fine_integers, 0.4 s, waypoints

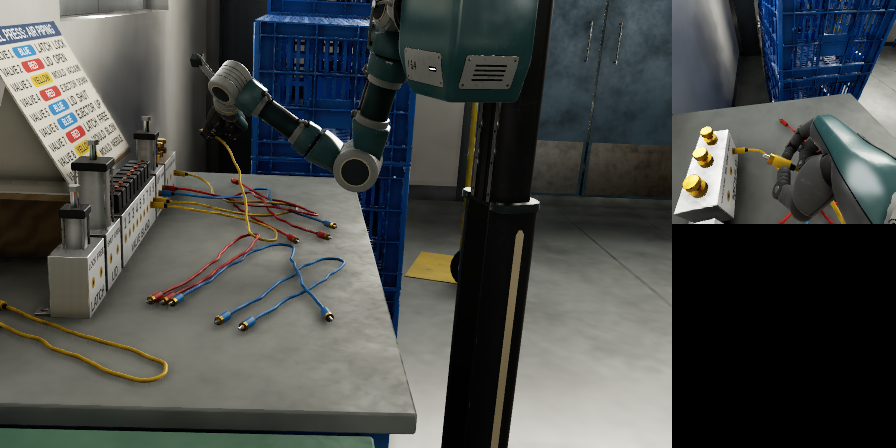R 355 -542 162, 39 -44 -81, -74 -67 1, 0, tips 17 36 106, 18 57 108, 7 45 63, -11 43 56, -22 42 51. Base. Camera 758 1225 492, -37 -89 -28, -93 37 5
35529,-54168,16190,25311,-11171,8149,25,1652,3585,10555,1848,5733,10800,670,4489,6322,-1055,4315,5597,-2197,4175,5128,0,0,0

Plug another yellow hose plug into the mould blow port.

33435,-65100,7602,26223,-9985,7859,56,2181,6211,8732,2459,3209,8785,668,4514,6338,-1075,4339,5551,-2135,4129,5138,-2,0,0
